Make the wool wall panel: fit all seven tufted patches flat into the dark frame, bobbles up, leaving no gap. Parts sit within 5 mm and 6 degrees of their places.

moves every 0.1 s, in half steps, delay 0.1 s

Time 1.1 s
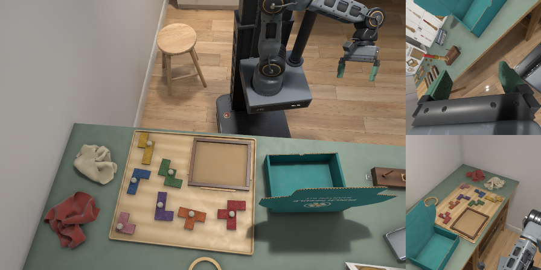C564 R627707400487567427425542552094e551655452

hold
B500500498
B500500494
B500500487
B500500481
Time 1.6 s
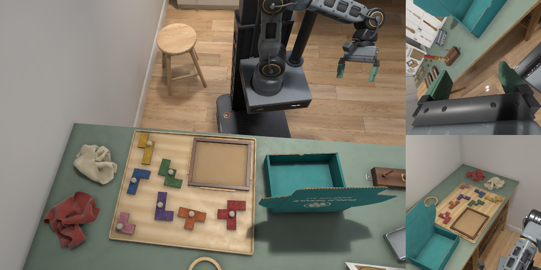C564 R625707399486567427426542553094e551655452

B500500475
B500500469
B500500463
R498500499 B500500458
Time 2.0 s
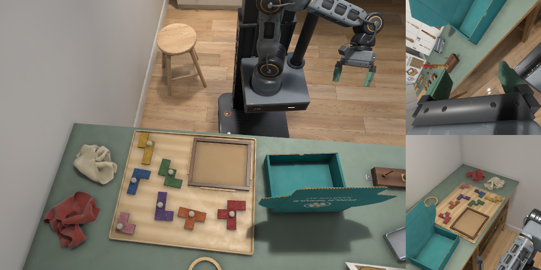C564 R619707393479567428432542560094e550655453

B500500454
B500500449
B500500444
B500500439
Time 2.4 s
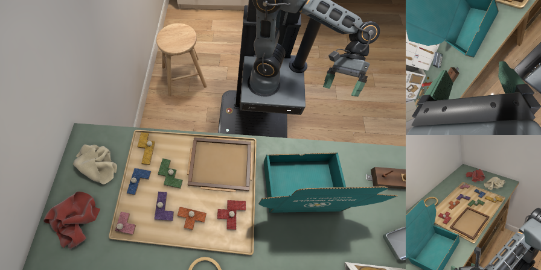C564 R607707385468567433442542569094e548655456

B500500434
B500500432
B500500428
B500500424
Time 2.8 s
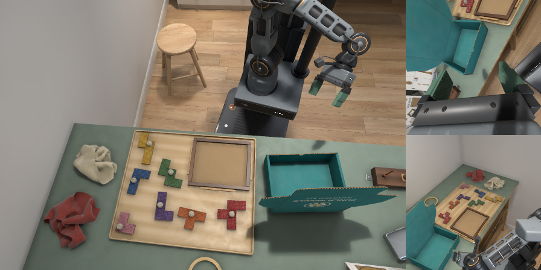C564 R589707378455567441458542580094e547655459

B500500422
B500500420
B500500418
B500500416
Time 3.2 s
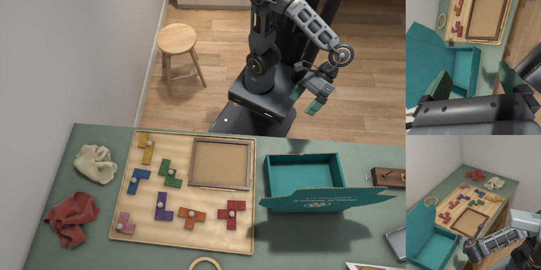C564 R567707374442567454478542588094e546655463

B500500416
B500500416
B500500416
B500500416
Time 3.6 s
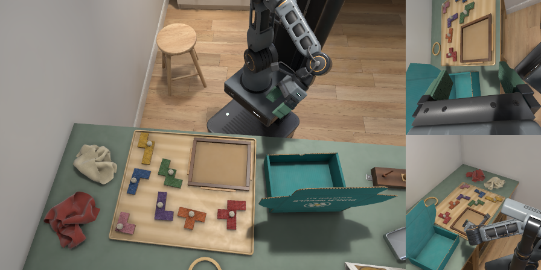C564 R543707375432567470502542591094e546655467

B500500418
B500500419
B500500420
B500500423
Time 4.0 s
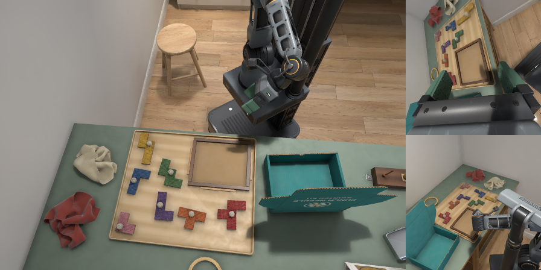C564 R522707383426567488524542587094e547655471

B500500426
B500500429
B500500433
B500500437
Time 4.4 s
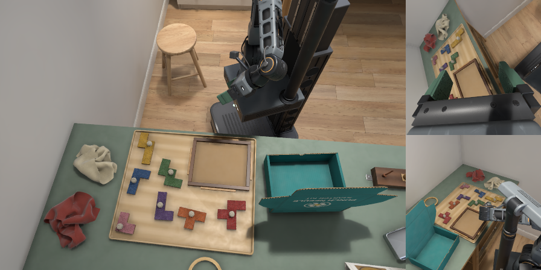C564 R505707394426567505543542580094e548655474

B500500441
B500500446
B500500451
B500500457
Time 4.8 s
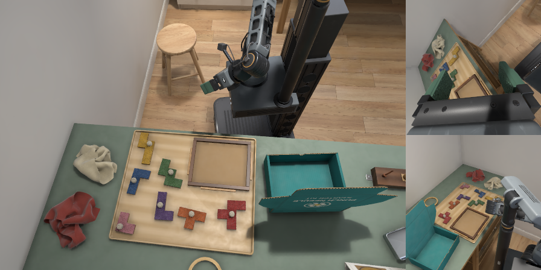C564 R494707404427567517556542572094e550655476

B500500461
B500500466
B500500473
B500500479
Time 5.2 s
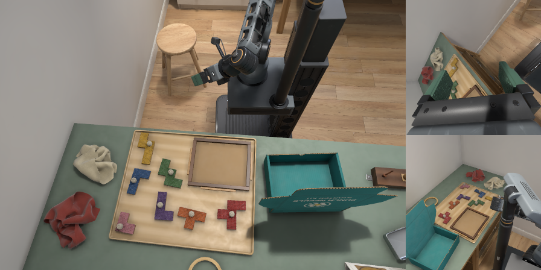C564 R487707412430567525563542565094e551655478

B500500484
R501500498 B500500490
hold
B505500500
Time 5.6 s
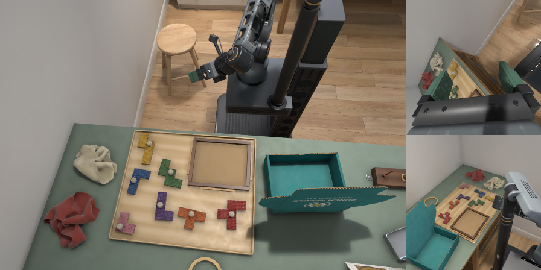C564 R486707414431567527565542563094e552655478

B514500500
B525500500
B535500500
B543500499
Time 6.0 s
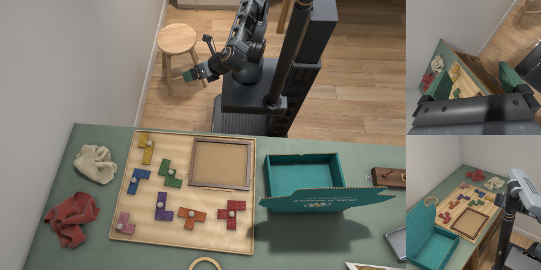C564 R476707415430567527565542563094e541655479

B549500499
B556500498
B561500498
B566500498
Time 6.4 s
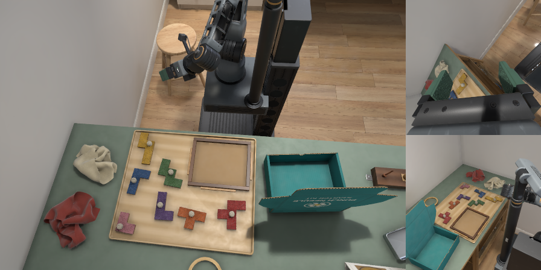C564 R451707418431567528565542563094e517655482

B567500498
B566500498
B565500498
B561500498
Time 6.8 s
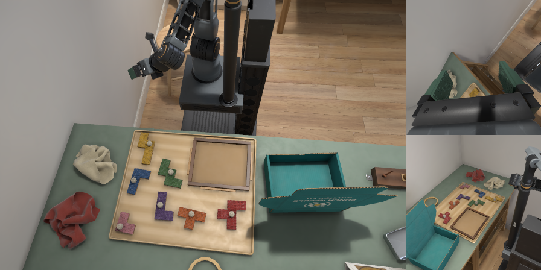C564 R422707422431567528566542562094e488655485

B557500498
B551500498
B544500499
B536500499
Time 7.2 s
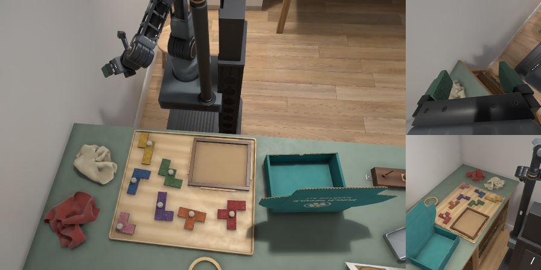C564 R399707425431567528566542562094e465655488

B526500500
B516500500
hold
B501500504
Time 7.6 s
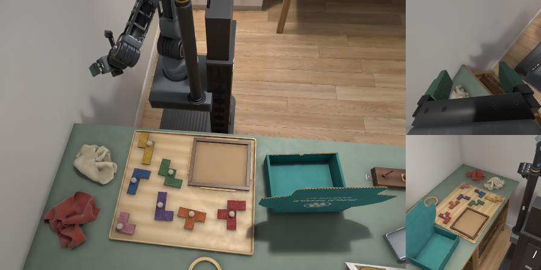C564 R390707426431567528566542562094e457655489

B500500510
B501500518
B501500526
B501500533
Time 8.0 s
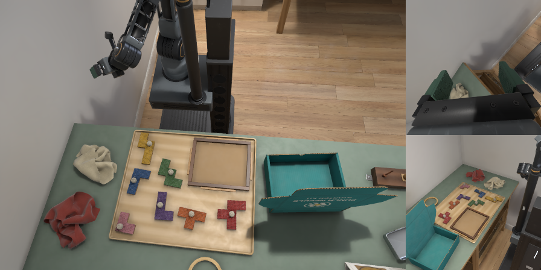C564 R393707423430567525563542565094e456655488

B502500539
B503500545
B503500550
B503500556
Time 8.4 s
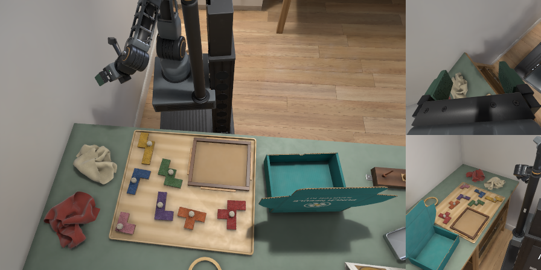C564 R400707413427567515554542573094e454655487

B504500561
B504500566
R500500498 B504500570
B504500573
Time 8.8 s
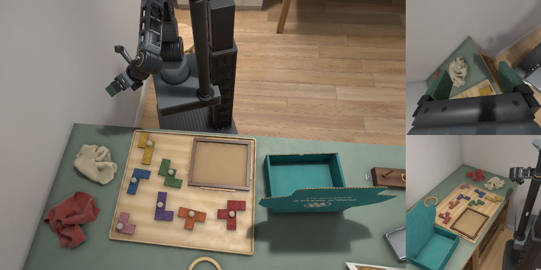C564 R412707401425567500538542582094e450655483

R502500500 B505500577
B505500580
B505500581
B505500582
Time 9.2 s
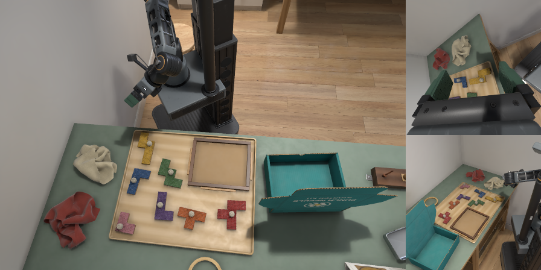C564 R430707389427567483517542589094e447655479

B505500584
B505500584
B505500582
B505500581
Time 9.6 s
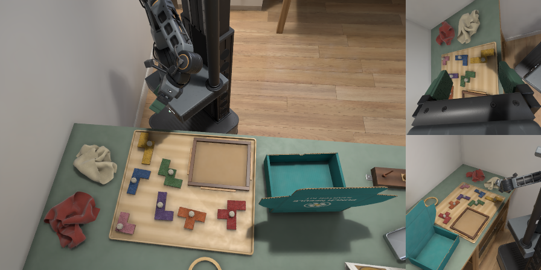C564 R450707382434567465494542591094e444655474

B505500579
B505500576
B504500574
B504500569
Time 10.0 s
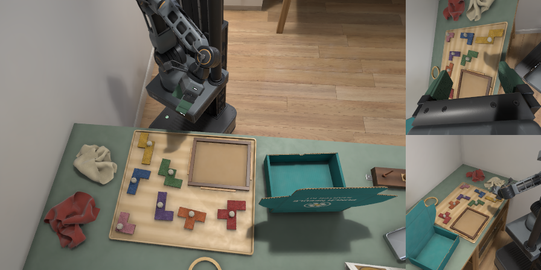C564 R471707381444567450473542587094e443655468

B504500564
R498500499 B504500560
B503500554
B503500549
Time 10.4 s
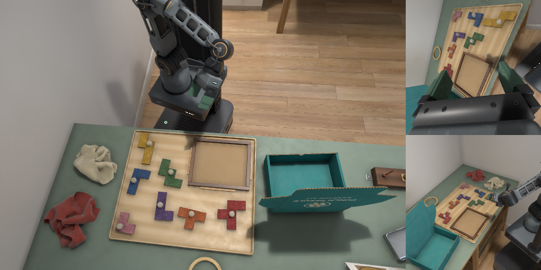C564 R487707383455567441457542580094e444655464

B503500542
B503500536
B502500529
B501500522
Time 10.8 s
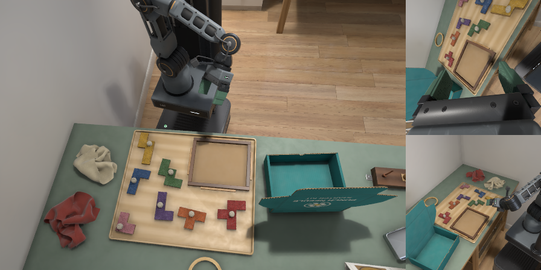C564 R496707386462567436449542575094e444655461

B501500514
R498500499 B501500507
hold
hold
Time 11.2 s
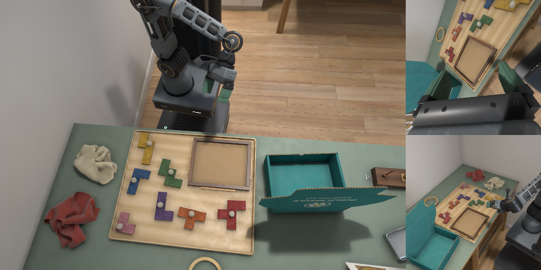C564 R498707387464567435446542573094e444655461

hold
hold
R473510482502504501460 B500500500
R446520461503508503460
R429526449506512507460
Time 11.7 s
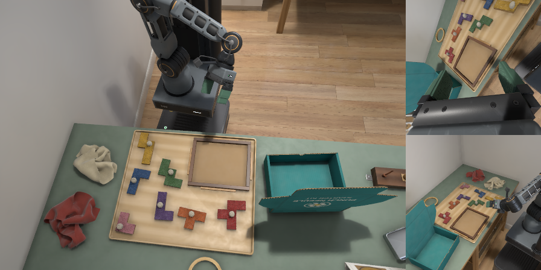C564 R494708384462567436448541575094e444655462

R421530444508514506460
R419532443508516506460
R417530443508516508500
R417530443510518508500
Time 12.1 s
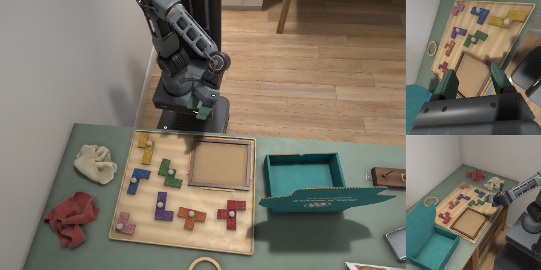C564 R477715371452568445455534582058e450655460

R417530443510518508500
R417530441510518508500
R417530443510520508500
R419530443512520507500
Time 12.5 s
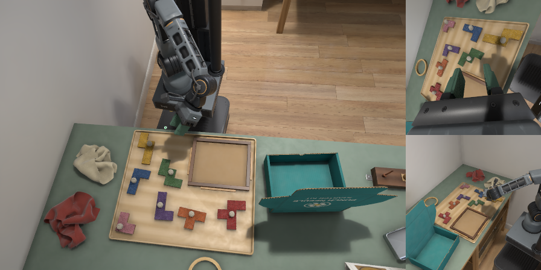C564 R458722358441570459465524591040e457655449

R419530443512520507500
R419530443512520507500
R417530443512518507500
R417530443512518506500
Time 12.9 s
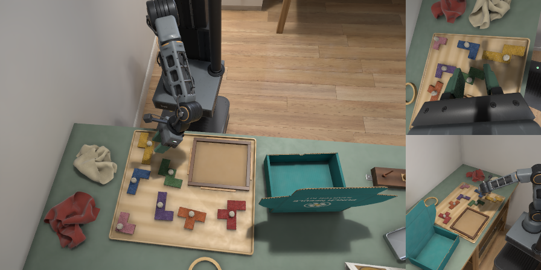C564 R438730344432569478481512597040e459658431

R419530443511518504500
R421530442509516504500
R421530444509514504500
R432530452509512502500
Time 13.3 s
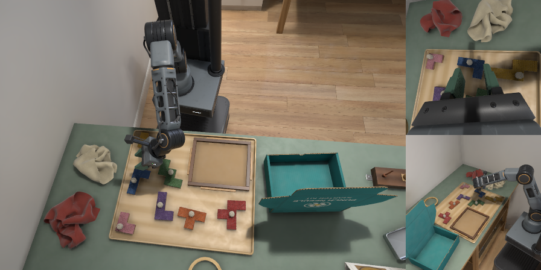C564 R422736333428569491492505600040e455666413

R445530459507510503500
R465528473503506503500
R482526486502504501500
R493514496
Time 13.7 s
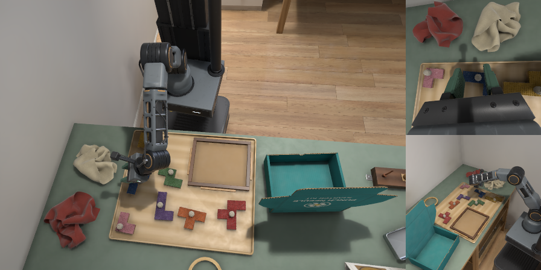C564 R412742326427568499498500600040e452673404

hold
hold
hold
hold
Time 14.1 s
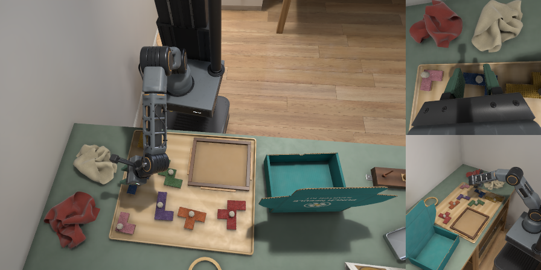C564 R411743326427568500499500600040e452674403

R501516504
R501532506
R504538507
R504536507498502500500
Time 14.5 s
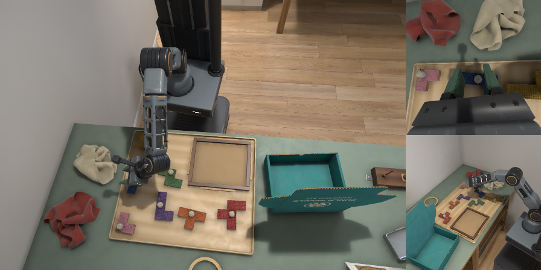C564 R412749327427568499499500600040e452675402

R501536504
R500536500
R500534500
R500530500
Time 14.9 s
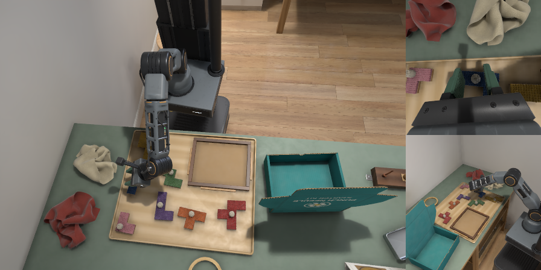C564 R412757327427568500500501600040e452677399

R500520500
R500512500
hold
hold
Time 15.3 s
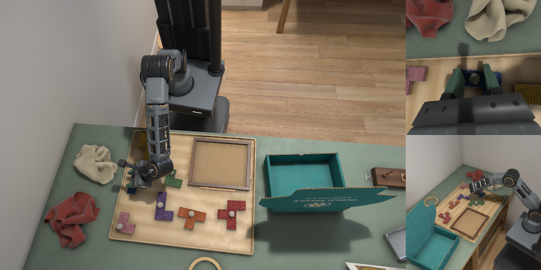C564 R412760327427568500500501600040e452678398

R500500500500500500460
hold
hold
hold
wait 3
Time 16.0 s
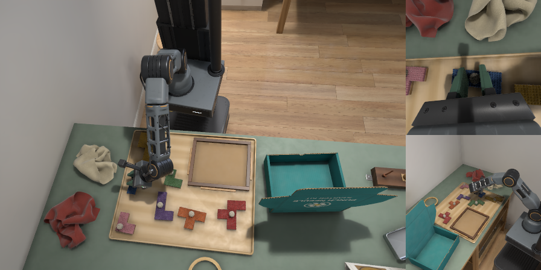C564 R412760327427568500500501600020e452678398

hold
hold
hold
R500464502
R500428502500498500500
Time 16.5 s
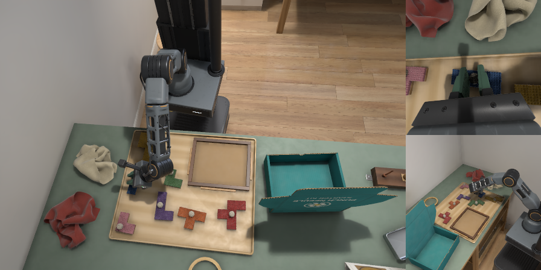C564 R412757327427568500500501600019e452677400

R510420500496488499500
R519432496494476501500
R534450496494468501500
R542468496496464501500
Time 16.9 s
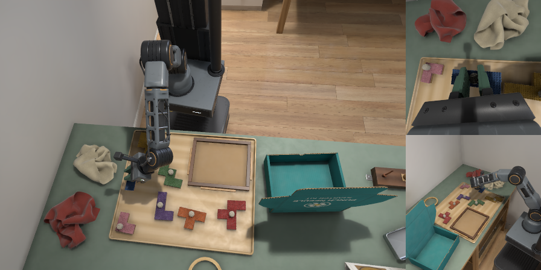C564 R417742327428568485484504599019e454669410

R546484496499464502500
R549494497499464502500
R549498497500462500500
R549498497502462500500
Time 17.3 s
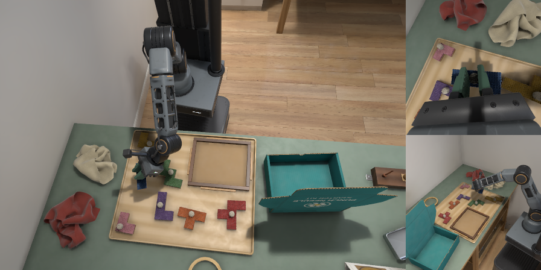C564 R427740326434567465456505590019e457664417

R547500497500462500500
R547500497500462500500
R547500497500462502500
R547500497500462502500
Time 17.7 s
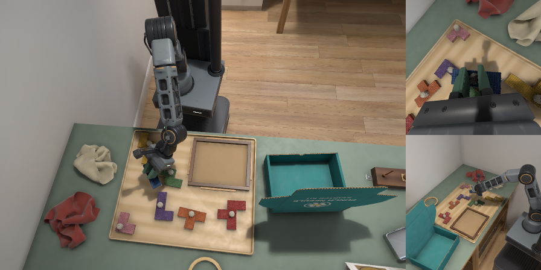C564 R438740326447566447432504573019e458661423

R547500499500462500500
R547500499500462500500
R547500499500464500500
R547500499500464500500
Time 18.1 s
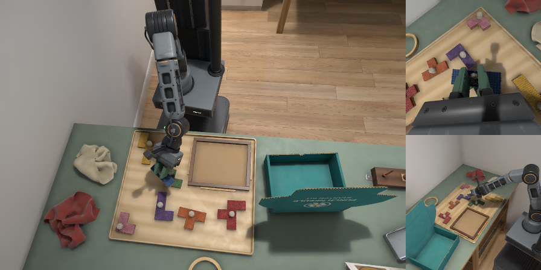C564 R448740325464566434414503551019e458659428

R545500500500462500500
R547500499500462500500
R547500499500462500500
R548500501500462500500
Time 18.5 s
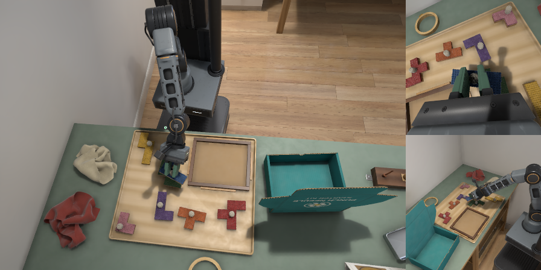C564 R459740325484566427403503524019e458658431

R546498502500462500500
R548498501500462500500
R548500501500462500500
R546502502500462500500
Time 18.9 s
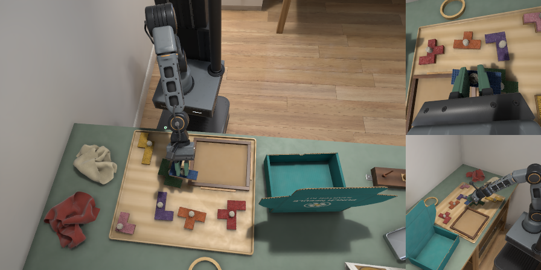C564 R470739326506566425400503495019e458658432

R546502502500464500500
R546500502500464502500
R546498504500464502500
R546498504500464500500
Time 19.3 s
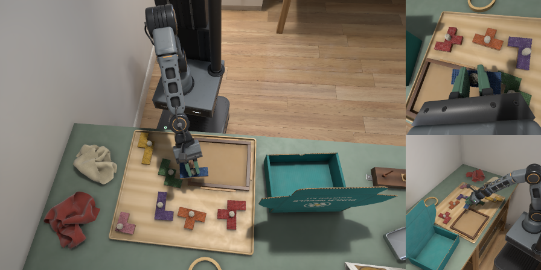C564 R480740326525566430405502467019e458658431

R546500504500462500500
R544500504498462500500
R545498506498464500500
R546500506500464500500
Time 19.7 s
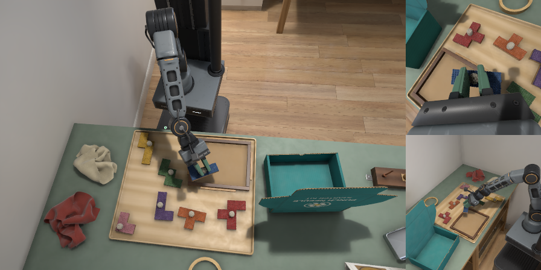C564 R492739328546566441421501439019e459659428

R546500504500464500500
R544500504500464500500
R545500508498462500500
R546500506498462500500
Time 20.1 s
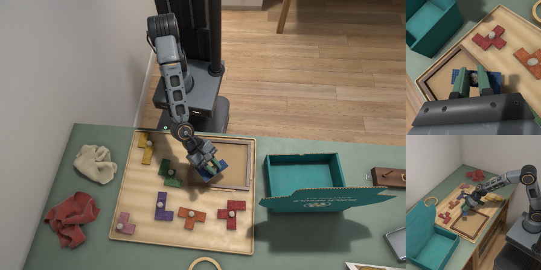C564 R501740329559566454438500421019e460661423

R546500506498464500500
R546498506498464500500
R545498506498464500500
R545500508499464502500
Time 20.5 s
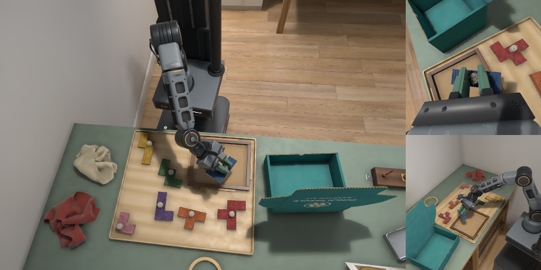C564 R511740330570566471462499407019e462664417

R547502508499464502500
R549506507498464500500
R547514508500464500500
R543524507500464502500
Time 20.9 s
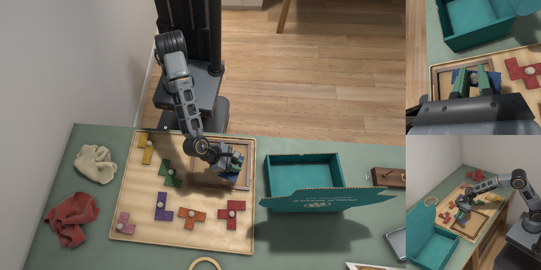C564 R522741332574566491490498401019e466669410

R532538505503468503500
R520548506505474503500
R509544502504486501500
R502532500
